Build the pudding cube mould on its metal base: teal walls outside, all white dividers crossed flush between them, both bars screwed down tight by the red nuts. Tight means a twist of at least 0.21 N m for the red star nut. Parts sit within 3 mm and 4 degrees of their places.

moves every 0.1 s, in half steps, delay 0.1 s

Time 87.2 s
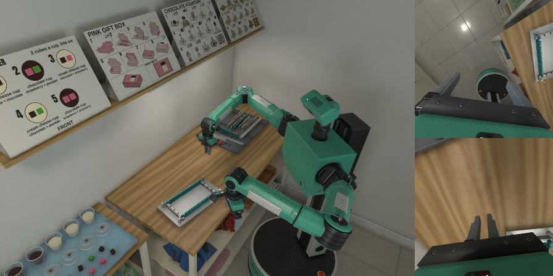C536 R509806635500600500576500434016e570739705 L535754463500600501475500597110e614713416

R552498592
R552498592500498500500
R550498591501498498500
R549498593501498498500
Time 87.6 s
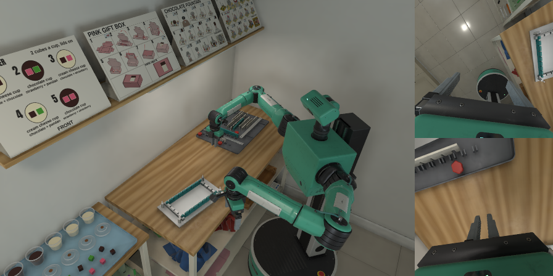C536 R520806656499600500577501436016e592744716 L535754463500600501475500597110e614713416

R550498594500498500500e593530518
R550498594500496500500e591534514
R552498592e586534507
R550498591
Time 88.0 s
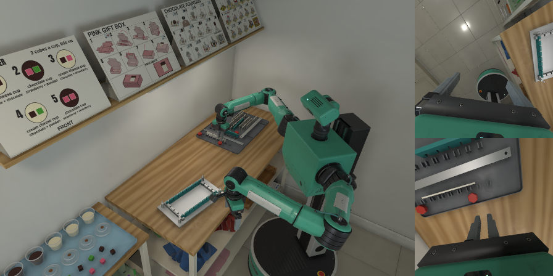C536 R530806678500600500578500438016e613751721 L535754463500600500475500597110e614713416

R549498593502498501500
R549498593502496501500
R550498594e565518493
R549498593501498498500e560518492
